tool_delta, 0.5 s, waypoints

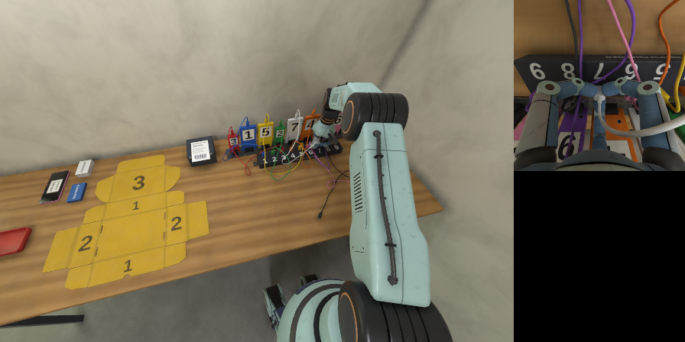R 289 686 638, 0 100 1, -96 0 28, 9, tips 0 -12 131, 11 6 132, -11 6 131. Base. Camera 1509, 0 81 58, 100 0 0

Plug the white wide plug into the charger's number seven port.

R500500504500501500521t500488503i508505501m492504501 B500500500
